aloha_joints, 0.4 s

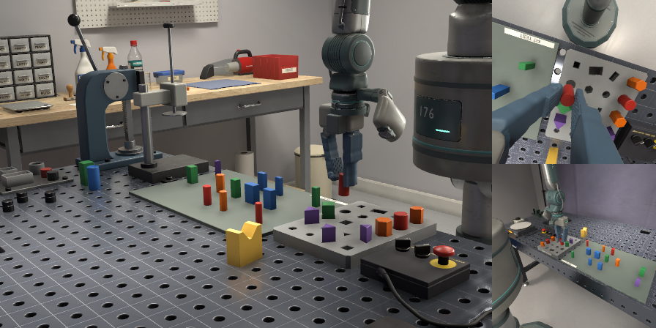R joints -11 50 122 2 8 -5, 454 81 92, 0 0 -100, -23 97 0, 20. Torso joints 404. Base. Camera 1147 1090 425, -41 -88 -24, -90 43 -4
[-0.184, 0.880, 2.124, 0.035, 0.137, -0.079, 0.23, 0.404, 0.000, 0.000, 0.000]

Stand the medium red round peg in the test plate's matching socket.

[-0.193, 0.937, 2.103, 0.109, 0.096, -0.143, 0.00, 0.404, 0.000, 0.000, 0.000]
